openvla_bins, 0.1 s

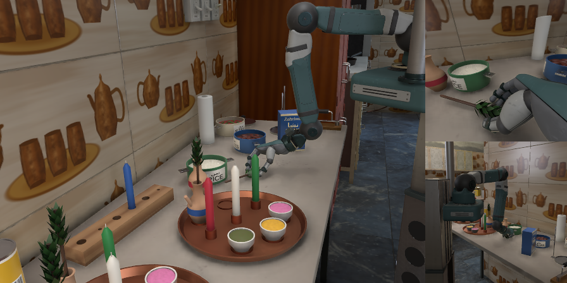R 145 101 1274, -50 84 -21, -65 -21 73, 34, tips 14 21 125, 24 70 126, 6 70 125. Base. Camera 529, -5 -95 -32

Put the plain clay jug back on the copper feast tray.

128 128 128 128 128 128 115 128 128 128 128 128 128 128 128 128 128 128 128
